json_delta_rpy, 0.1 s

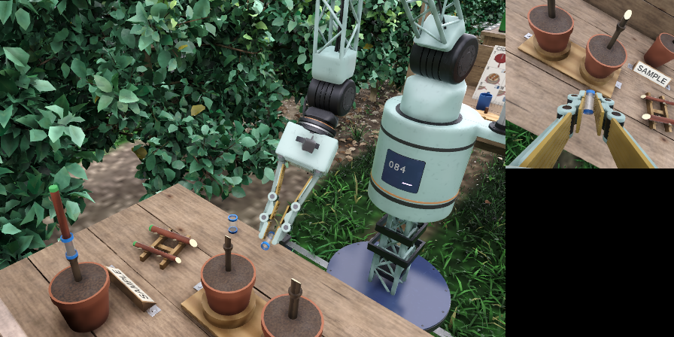R 718 -51 115, 63 6 -78, 31 -94 18, 18. Base. Camera 1275 388 698, -64 -58 -51, -68 73 2

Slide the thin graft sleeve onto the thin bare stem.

{"arm": {"position": {"x": 1.5, "y": 0.4, "z": 9.0}, "rotation": {"roll": -3.2, "pitch": -1.3, "yaw": 5.3}, "grip": 0.08}}
